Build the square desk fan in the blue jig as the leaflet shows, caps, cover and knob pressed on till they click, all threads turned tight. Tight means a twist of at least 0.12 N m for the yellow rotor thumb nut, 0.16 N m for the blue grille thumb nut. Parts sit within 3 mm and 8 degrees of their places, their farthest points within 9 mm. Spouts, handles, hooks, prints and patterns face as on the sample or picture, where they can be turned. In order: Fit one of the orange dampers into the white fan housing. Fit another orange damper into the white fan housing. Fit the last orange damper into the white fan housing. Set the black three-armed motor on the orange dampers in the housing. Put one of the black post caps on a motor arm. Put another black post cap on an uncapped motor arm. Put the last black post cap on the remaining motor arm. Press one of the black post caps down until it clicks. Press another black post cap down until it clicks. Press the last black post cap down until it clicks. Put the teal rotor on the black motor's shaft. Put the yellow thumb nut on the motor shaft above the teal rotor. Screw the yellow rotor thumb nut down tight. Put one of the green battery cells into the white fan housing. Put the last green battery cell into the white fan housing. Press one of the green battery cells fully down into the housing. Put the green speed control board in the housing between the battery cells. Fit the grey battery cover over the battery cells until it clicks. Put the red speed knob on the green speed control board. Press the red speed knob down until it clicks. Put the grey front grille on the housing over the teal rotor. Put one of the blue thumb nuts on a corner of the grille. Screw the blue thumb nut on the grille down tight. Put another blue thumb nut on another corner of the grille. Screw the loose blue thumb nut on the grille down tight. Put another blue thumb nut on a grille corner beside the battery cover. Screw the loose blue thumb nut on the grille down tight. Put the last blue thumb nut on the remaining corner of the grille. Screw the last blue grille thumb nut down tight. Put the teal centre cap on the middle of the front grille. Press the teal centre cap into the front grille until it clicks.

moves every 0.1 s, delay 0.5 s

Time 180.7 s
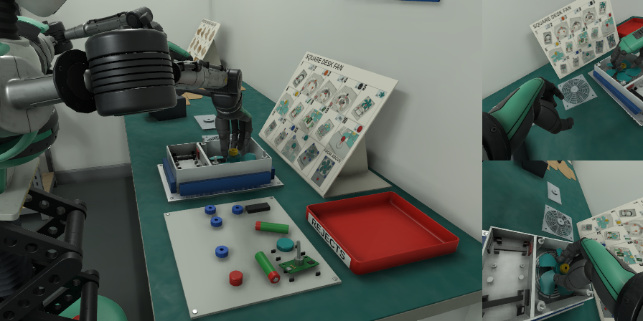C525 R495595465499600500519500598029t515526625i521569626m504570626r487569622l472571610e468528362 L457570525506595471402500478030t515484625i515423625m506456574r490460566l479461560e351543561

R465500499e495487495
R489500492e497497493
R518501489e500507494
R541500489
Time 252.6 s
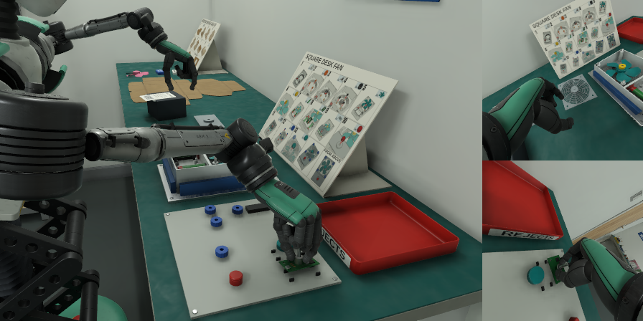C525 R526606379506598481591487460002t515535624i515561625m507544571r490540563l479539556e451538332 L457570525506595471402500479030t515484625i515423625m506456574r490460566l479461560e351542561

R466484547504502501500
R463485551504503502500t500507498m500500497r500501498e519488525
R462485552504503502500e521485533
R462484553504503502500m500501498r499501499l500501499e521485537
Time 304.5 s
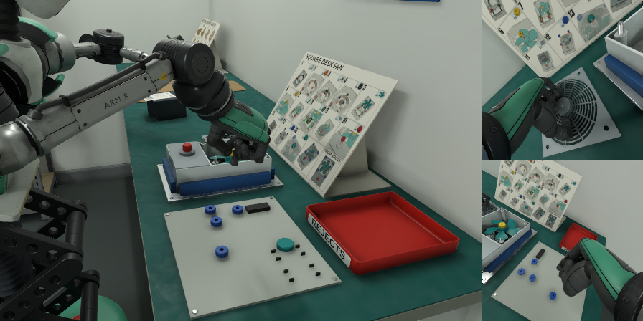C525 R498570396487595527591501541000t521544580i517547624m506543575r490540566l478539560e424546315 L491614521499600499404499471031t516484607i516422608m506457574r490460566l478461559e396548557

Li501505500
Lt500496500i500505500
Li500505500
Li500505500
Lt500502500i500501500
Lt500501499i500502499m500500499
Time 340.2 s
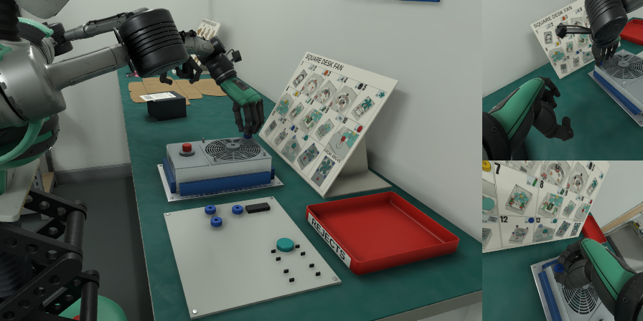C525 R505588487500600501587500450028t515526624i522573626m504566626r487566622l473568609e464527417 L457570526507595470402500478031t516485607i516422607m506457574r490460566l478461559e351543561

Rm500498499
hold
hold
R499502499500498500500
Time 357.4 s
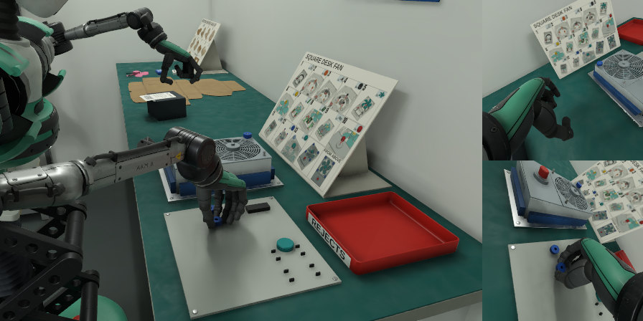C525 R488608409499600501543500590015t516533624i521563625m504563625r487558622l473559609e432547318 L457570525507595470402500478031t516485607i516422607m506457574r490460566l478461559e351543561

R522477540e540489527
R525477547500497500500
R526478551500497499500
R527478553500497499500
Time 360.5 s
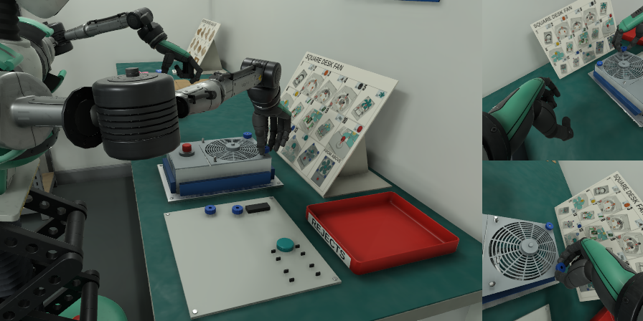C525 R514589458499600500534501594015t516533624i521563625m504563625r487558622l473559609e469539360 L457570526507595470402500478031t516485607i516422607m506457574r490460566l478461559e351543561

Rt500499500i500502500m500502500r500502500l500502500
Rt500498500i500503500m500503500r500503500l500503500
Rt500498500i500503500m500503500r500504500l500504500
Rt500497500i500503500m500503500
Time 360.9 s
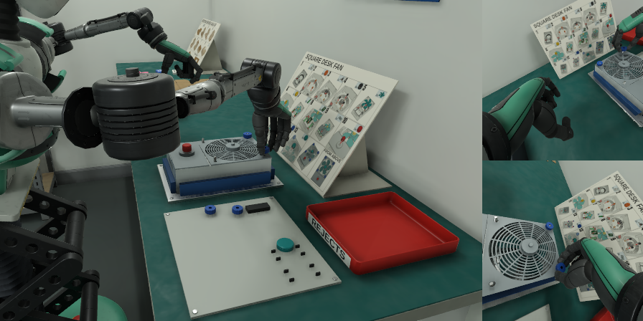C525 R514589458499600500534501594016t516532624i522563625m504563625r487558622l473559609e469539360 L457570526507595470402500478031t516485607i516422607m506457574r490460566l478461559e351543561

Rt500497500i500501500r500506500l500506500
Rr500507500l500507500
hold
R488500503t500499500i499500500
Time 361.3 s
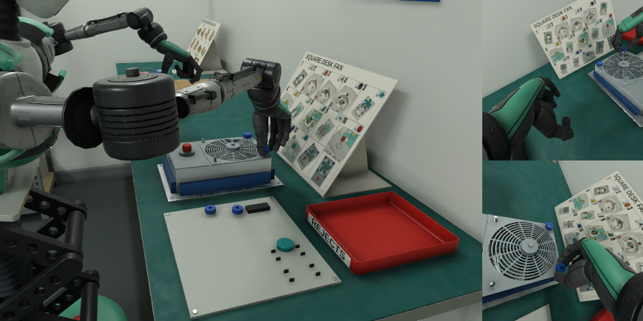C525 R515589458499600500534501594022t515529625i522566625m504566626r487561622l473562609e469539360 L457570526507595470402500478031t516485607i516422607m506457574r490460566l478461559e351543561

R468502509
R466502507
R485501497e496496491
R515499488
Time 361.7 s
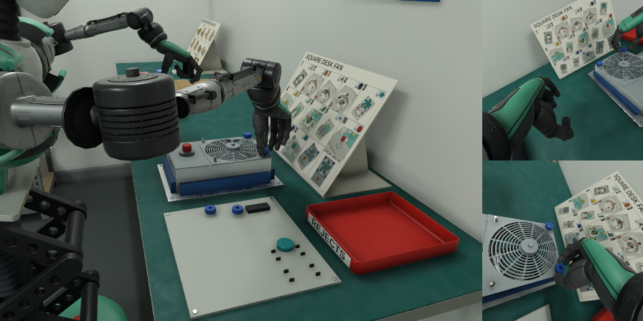C525 R515589458499600500534501594026t515527624i522567625m504568626r487568622l473569609e469539360 L457570526507595470402500478031t516485607i516422607m506457574r490460566l478461559e351543561

R538499483
R546501485r500497499
R538501492
R514501503m500498499r500499500
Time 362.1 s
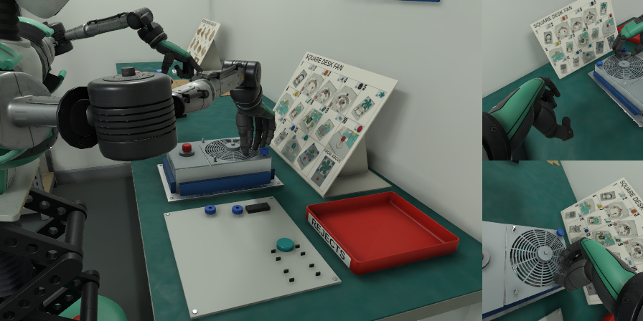C525 R505590460500600500534501594027t515526624i521568625m504568626r487569622l473570609e469539358 L457570526507595470402500478031t516485607i516422607m506457574r490460566l478461559e351543561

R484499513
R463499516e498492496
R454499513e496490491
R466500504
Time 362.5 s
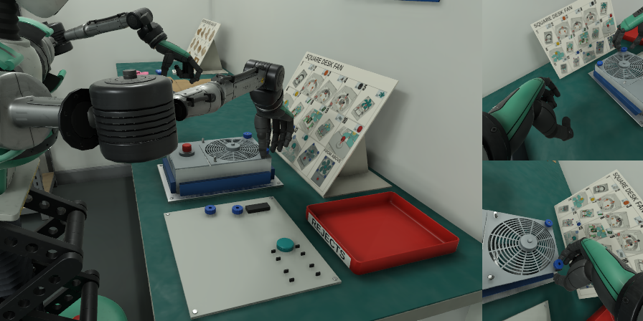C525 R518590455499600500533501594028t515526624i521570626m504569626r488569622l473570609e469540359 L457570526507595470402500478031t516485607i516422607m506457574r490460566l478461559e351543561

R489501494
R517500487
R538500484
R545500485
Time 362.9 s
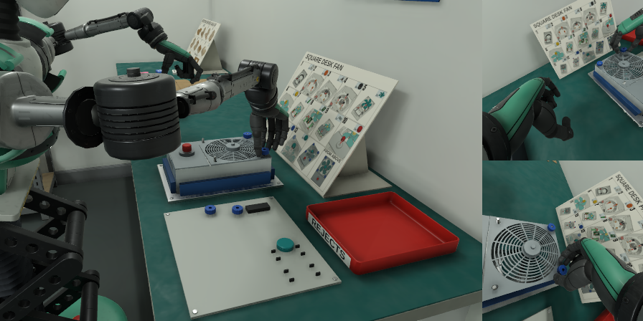C525 R508590460500600500534501594027t515526624i521568625m504568625r488568622l473570609e469538359 L457570526507595470402500478031t516485607i516422607m506457574r490460566l478461559e351543561

R538500492
R514500502
R485500513e500495502
R463500516e498491496
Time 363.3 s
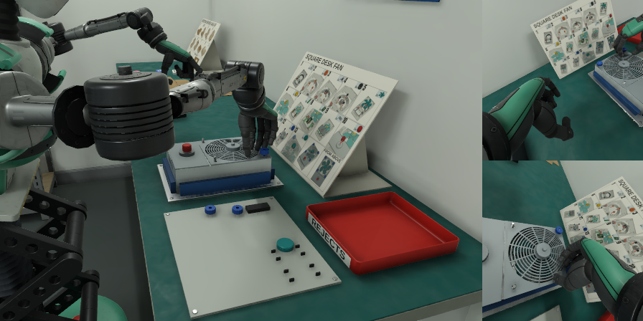C525 R509590458500600500533500594027t515526624i521568625m504568625r488572622l473570609e468538357 L457570526507595470402500478031t516485607i516422607m506457574r490460566l478461559e351543561

R454499513e496492491
R466499504e496494491
R489500494
R516500487
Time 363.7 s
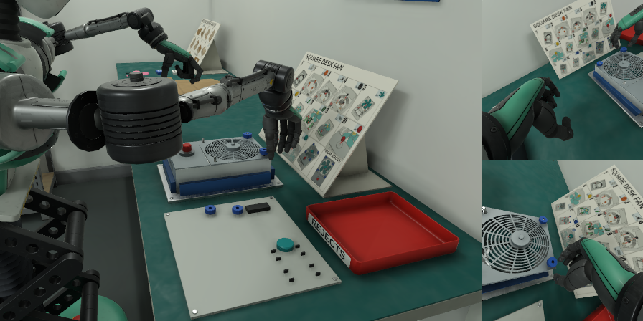C525 R519590456499600500534501594027t515526624i521568625m504568625r488568622l473570609e470541361 L457570525507595470402500478031t516485607i516422607m506457574r490460566l478461559e351543561

R538500484
R546500485
R538501492
R514501502
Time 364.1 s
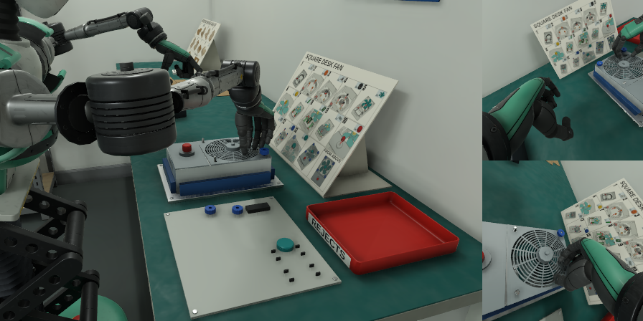C525 R504590460500600499534501594027t515526624i521568625m504568625r488568622l473570609e469538358 L457570526507595470402500478031t516485607i516422607m506457574r490460566l478461559e351543561

R485500513
R463499516e498491496
R454499514e496490492
R466499504e496493491
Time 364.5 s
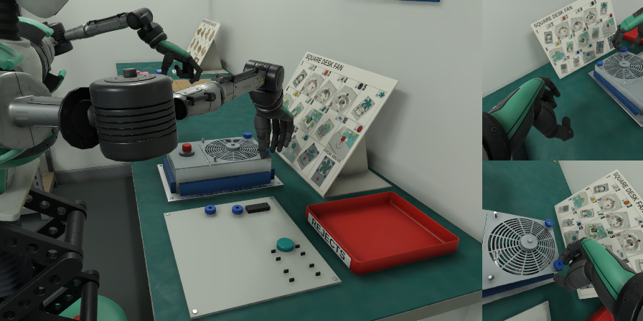C525 R518590455499600500533501594028t515526624i521570626m504569625r488569622l473570609e469540359 L457570526507595470402500478031t516485607i516422607m506457574r490460566l478461559e351543561

R489500494
R517501486
R539500484
R546500485
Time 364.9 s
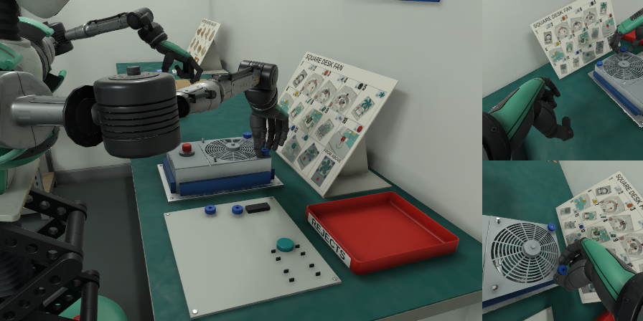C525 R508590460499600499534501594027t515526624i521568625m504568625r488568622l473570609e469538359 L457570526507595470402500478031t516485607i516422607m506457574r490460566l478461559e351543561

R537500492
R513500502
R484500513e501495504
R464499517e498491497
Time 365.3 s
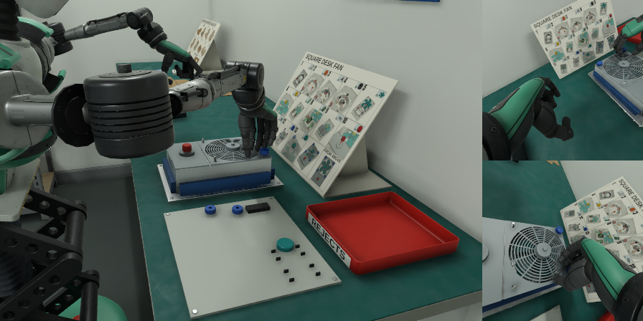C525 R511590457499600500533500594028t515526624i521568625m504571626r488570622l473570609e469539358 L457570526507595470402500478031t516485607i516422607m506457574r490460566l478461559e351543561

R455499514e496491492
R466500504
R489500494
R516500486
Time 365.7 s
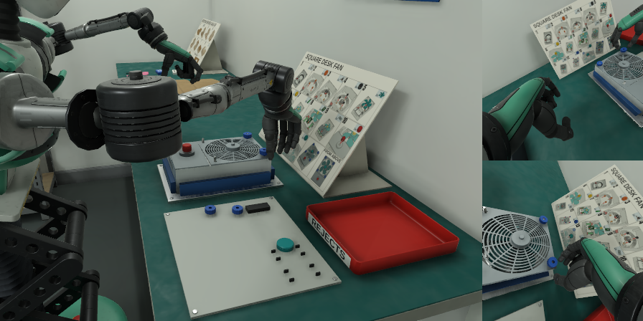C525 R519590456499600500534501594027t515526624i521568625m504568625r488568622l473570609e470540361 L457570525507595470402500478031t516485607i516422607m506457574r490460566l478461559e351543561

R538500483
R546500485
R538501492
R515501501
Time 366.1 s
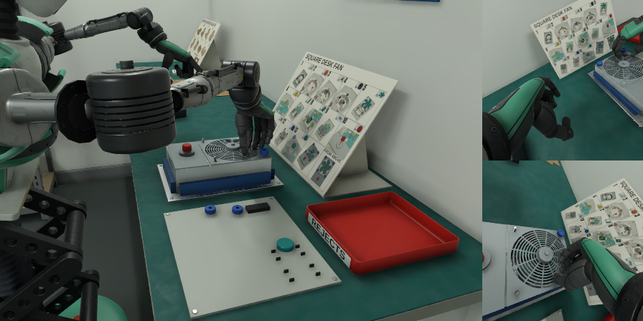C525 R504590460500600500534500594027t515526624i521568625m504568625r488568622l473570609e469537359 L457570526507595470402500478031t516485607i516422607m506457574r490460566l478461559e351543561

R488500509e500495501
R478499510
R485498506
hold
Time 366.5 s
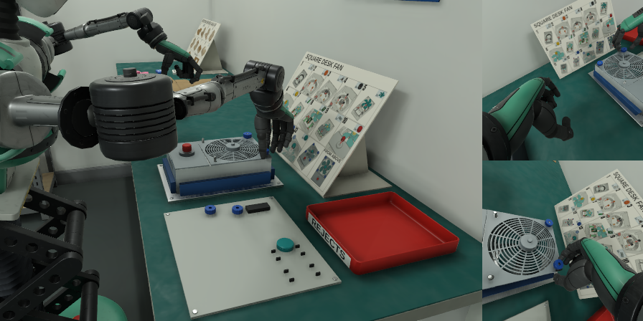C525 R519590455499600500534501594027t515526624i521569626m504568625r488568622l473570609e469540360 L457570526507595470402500478031t516485607i516422607m506457574r490460566l478461559e351543561

hold
hold
hold
R478500506
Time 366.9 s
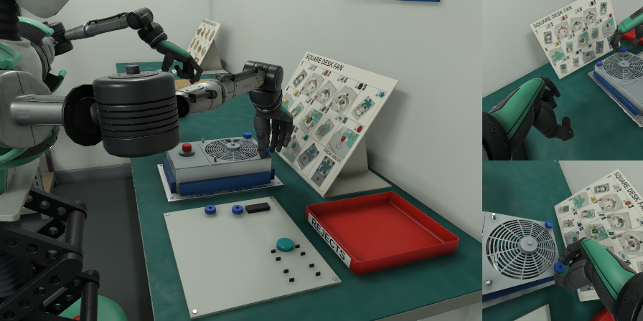C525 R514590458500600500534501594027t515526624i521568625m504568625r488568622l473570609e469539360 L457570526507595470402500478031t516485607i516422607m506457574r490460566l478461559e351543561

R461500509
R471500503
R499499492
R528500484e499502497
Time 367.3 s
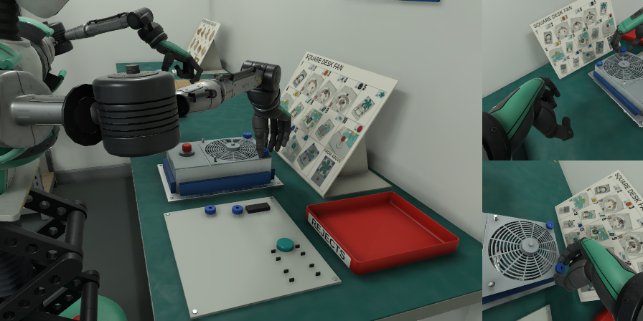C525 R514590458499600500534501594027t515526624i521568625m504568625r488568622l473570609e469539360 L457570525507595470402500478031t516485607i516422607m506457574r490460566l478461559e351543561

R545501483e503504506
R544501488e504504510
R528501497
R498500508
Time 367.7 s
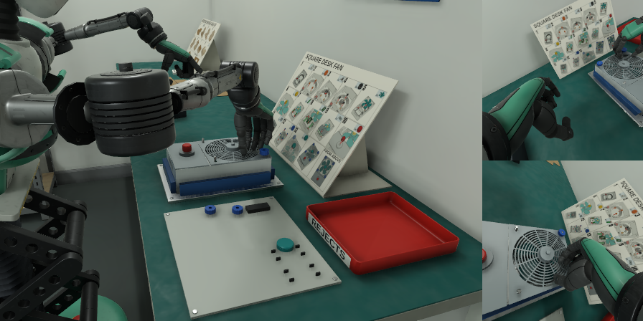C525 R505590459500600500534501594027t515526624i521568625m504568625r488569622l473570609e468538357 L457570526507595470402500478031t516485607i516422607m506457574r490460566l478461559e351543561

R472500516
R457499516
R458499509
R477499499
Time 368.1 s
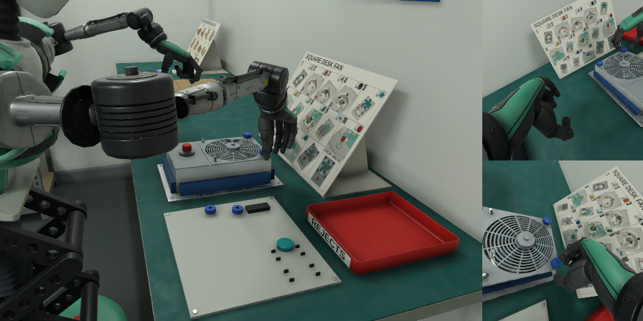C525 R519590455499600500534501594028t515526624i521569626m504568625r488568622l473570609e469539359 L457570526507595470402500478031t516485607i516422607m506457574r490460566l478461559e351543561

R502500490e497497493
R528500484
R544500483
R543501488
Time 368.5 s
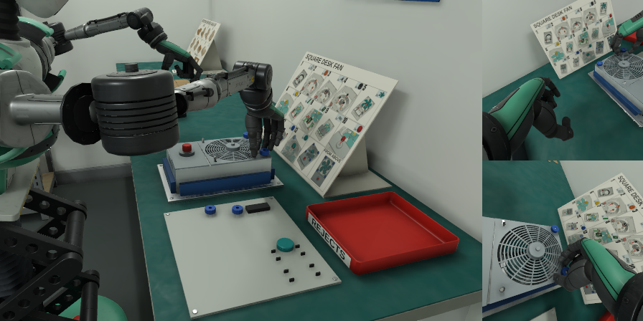C525 R508590460499600499534501594027t515526624i521568625m504568625r488568622l473570609e469538360 L457570526507595470402500478031t516485607i516422607m506457574r490460566l478461559e351543561

R528501497
R499500508
R472499516
R457499516e497491494
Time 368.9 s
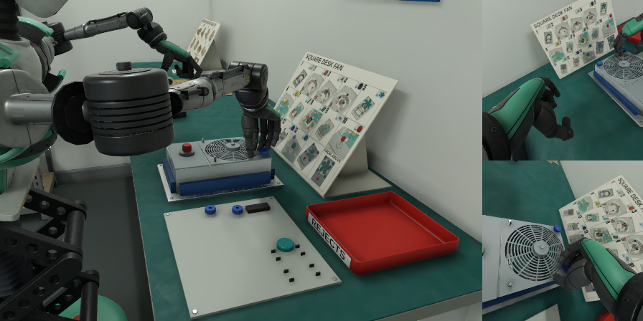C525 R511590457499600500533500594028t515526624i521568625m504571626r488571622l473570609e468537357 L457570526507595470402500478031t516485607i516422607m506457574r490460566l478461559e351543561

R457500510e496492491
R477500499e496495491
R502500489
R529499484
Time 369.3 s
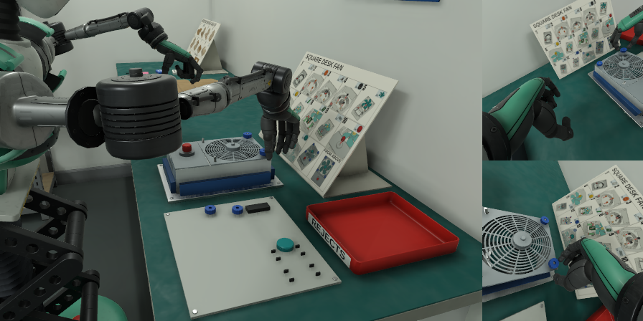C525 R517591457499600500534501594027t515526624i521568625m504568625r488568622l473570609e470539361 L457570525507595470402500478031t516485607i516422607m506457574r490460566l478461559e351543561

R544500484
R543501489
R528501497
R499501507
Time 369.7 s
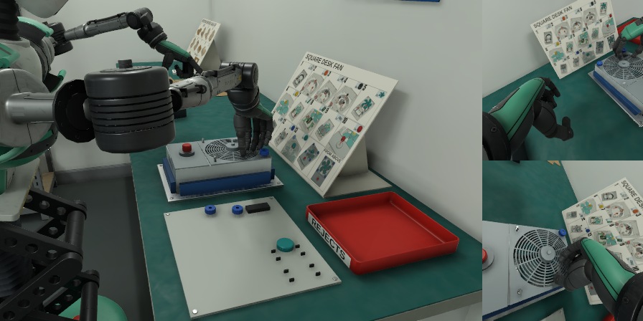C525 R504591459500600499534501594027t515526624i521568625m504568625r488568622l473570609e468537358 L457570526507595470402500478031t516485607i516422607m506457574r490460566l478461559e351543561

R473499516e499492499
R457498516e497489494
R457500510e496492491
R477500499e496496491
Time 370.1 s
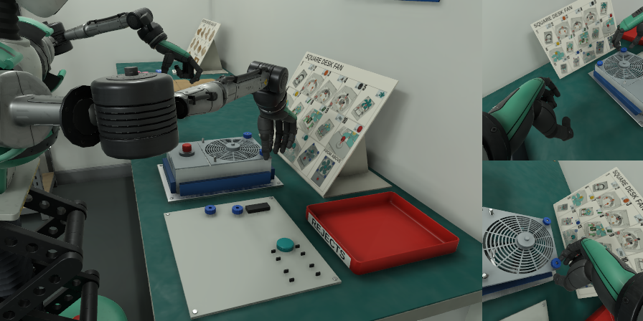C525 R519590455499600500534501594027t515526624i521569626m504568625r488568622l473570609e469539359 L457570526507595470402500478031t516485607i516422607m506457574r490460566l478461559e351543561

R502500489
R529500484
R544501484
R543501489
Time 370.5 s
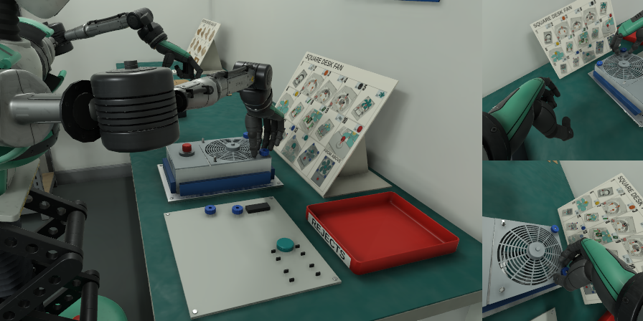C525 R506591460500600499534501594027t515526624i521568625m504568625r488568622l473570609e469537359 L457570526507595470402500478031t516485607i516422607m506457574r490460566l478461559e351543561

R527501497
R498500508
R472499515e499493499
R457499515e497490494
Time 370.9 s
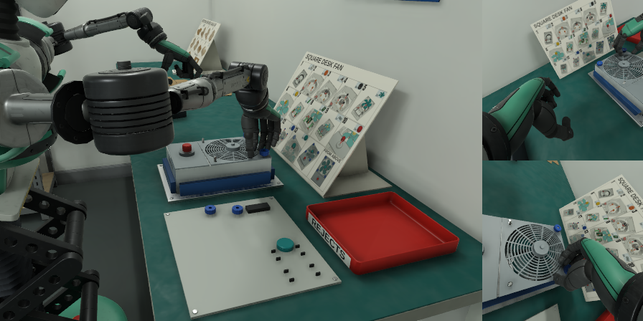C525 R511590457499600500533500594028t515526624i521568625m504571626r488571622l473570609e468537357 L457570526507595470402500478031t516485607i516422607m506457574r490460566l478461559e351543561

R458499510e496492491
R477500499e496497491
R502500490e497501492
R529500484e499504497
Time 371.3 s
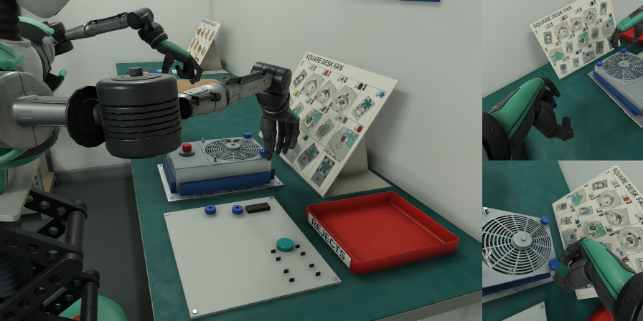C525 R517591457499600500534501594027t515526624i521568625m504568625r488568622l473570609e470539361 L457570525507595470402500478031t516485607i516422607m506457574r490460566l478461559e351543561

R544501484
R543500489
R527501497
R499500508
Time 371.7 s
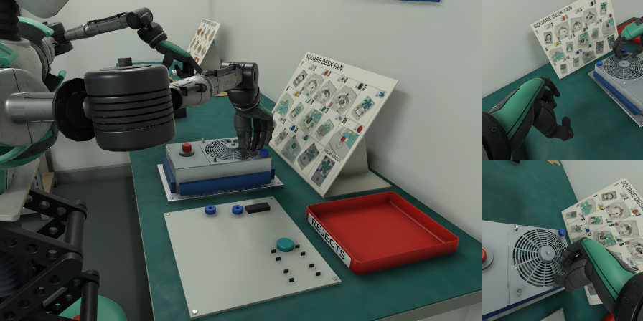C525 R505591459500600499534501594027t515526624i521568625m504568625r488568622l473570609e468536358 L457570526507595470402500478031t516485607i516422607m506457574r490460566l478461559e351543561

R472500515
R457499515e497490494
R454499510
R467501501i504487498
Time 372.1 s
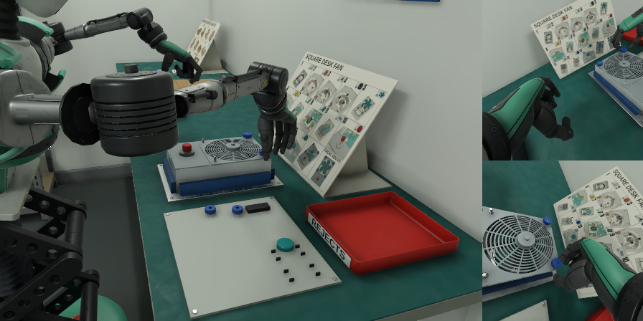C525 R520591455499600500534501594027t515526624i521568625m504568625r488568622l473570609e470539361 L457570526507595470402500478031t516485607i516422607m506457574r490460566l478461559e351543561

R486502493t500503500i508502500r500506500l500506500
R523500484t501508498i502507499m500498499r500503500l500503500
R544500484t500499500i501495500m500500501r500497500l500499500
R543502490r500494499
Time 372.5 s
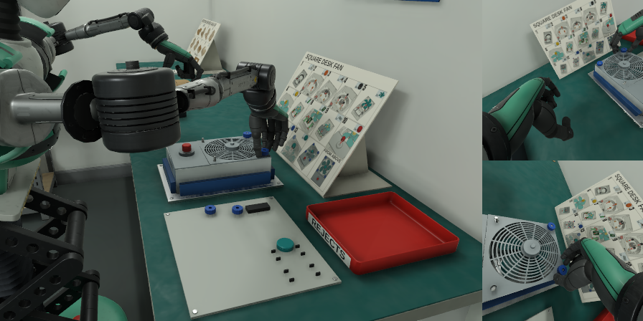C525 R512590459501600500536500593034t515526624i514583626m504568625r488568622l473570609e469537360 L458571526506595470402500478031t516485607i516422607m506457574r490460566l478461559e351543561

R529502496m500496499
R500500506r500499500e502498506
R479498511e499493499
R479498509
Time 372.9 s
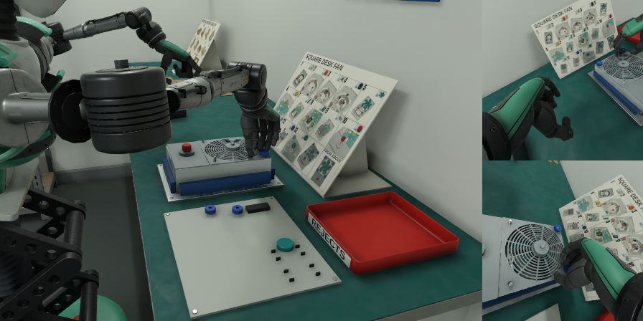C525 R510590457500600500533500594030t516531624i521582626m504570625r488573622l473574609e468537357 L456570526507595470402500478031t516485607i516422607m506457574r490460566l478461559e351543561

R490499503
R498500500
Ri500499499
R500499500
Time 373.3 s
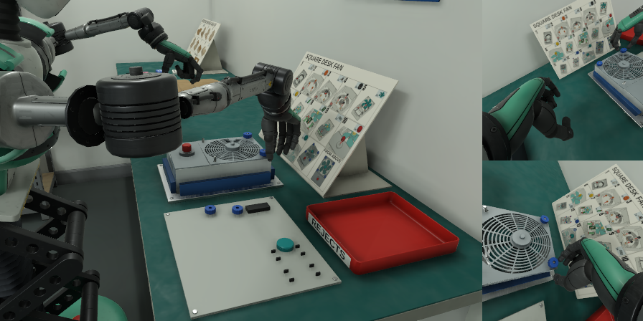C525 R517591457499600500534501594028t515526624i521570626m504567625r488568622l473571609e470538360 L457570525507595470402500478031t516485607i516422607m506457574r490460566l478461559e351543561

R500495500
R500490500
R499489500501503500500
R498491499501505500500
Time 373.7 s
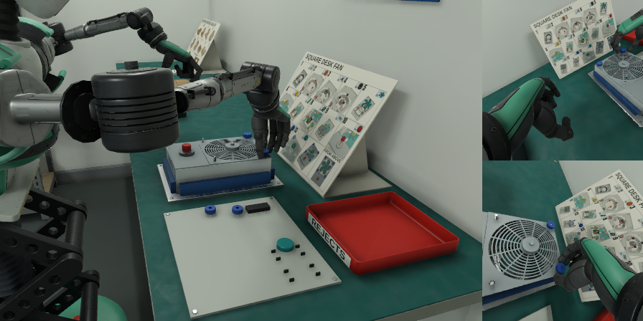C525 R514591458499600500534501594027t515526624i521568626m504567625r488568622l473571609e469537360 L457570525507595470402500478031t516485607i516422607m506457574r490460566l478461559e351543561

R498495499500504500500
hold
hold
hold
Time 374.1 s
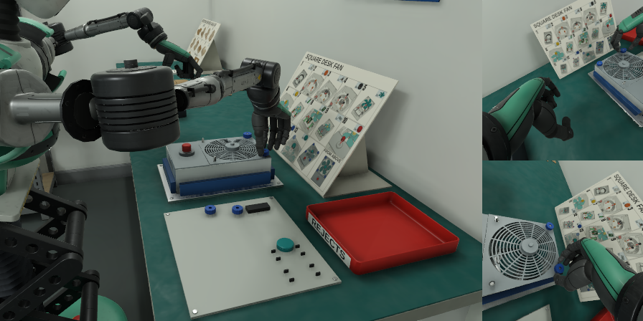C525 R514588458499600500534501594027t515526624i521567625m504567625r488568622l473571609e469537360 L457570526507595470402500478031t516485607i516422607m506457574r490460566l478461559e351543561

R501500499t500506500i500496500m500495500r500495500l500495500
R502501499t500510500i500491500m500490500l500490500
Rt501514496i500495499m500497499r500495500l500494500
R501500500t500501500i500500501m500499500l500498500
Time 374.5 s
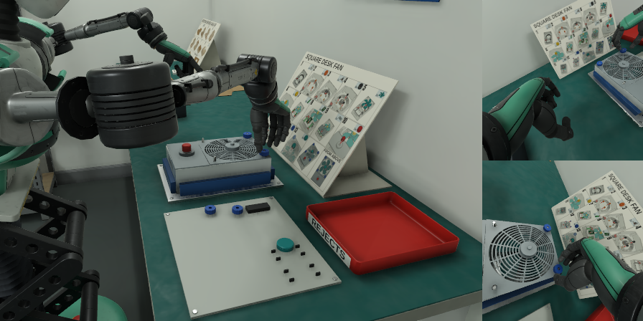C525 R514587458499600500538500592027t515526624i521567625m504567625r488568622l473571609e469536359 L457570526507595470402500478031t516485607i516422607m506457574r490460566l478461559e351543561

Rt500501501i500498501m500498501r500495500l500497500
R500500500t501511496i500493498m500496499
R499505500t505535482i499479491m500489495
R499509499t500503499i500497499m500498499
R499511499t500502500i499496500m500499501
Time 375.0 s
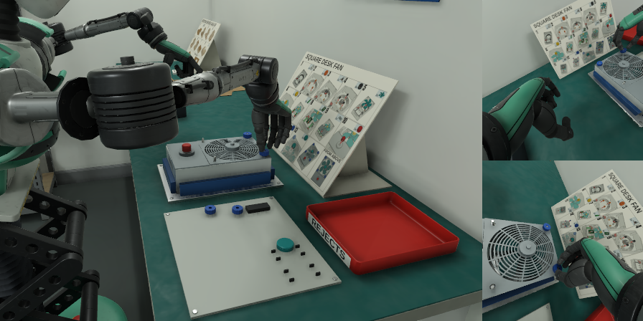C525 R514587457499600500538500592009t516537623i521561625m504562625r488563622l473563610e469536359 L457570526507595470402500478031t516485607i516422607m506457574r490460566l478461559e351543561

R499512498499503500500t500492503i500501501m500503502
R500513498499517500500t500494502i500503501e499493500
R499513498499533501500t500491503i501506503m500503502e498485501
R499513498499544501500t500496502i500505502m500502502
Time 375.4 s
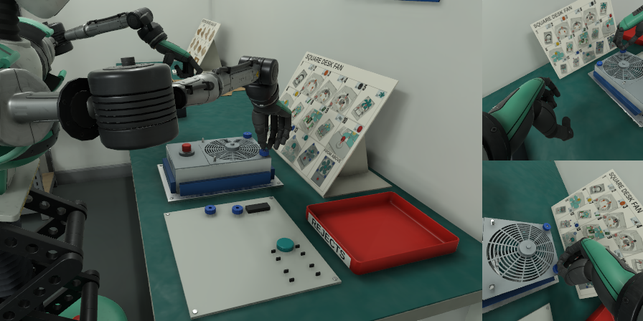C525 R514588458499600500538500592000t516548619i521555623m504555622r488559622l473560609e469536359 L457570526507595470402500478031t516485607i516422607m506457574r490460566l478461559e351543561

R499513499498548502500t502505499i500499500m500499500
R499514499498549502500t503515495i499495498m500496499
R499513500499549502500t502513495e507492533
R499513500499549501500t502508497i500497499m500498500e507493540
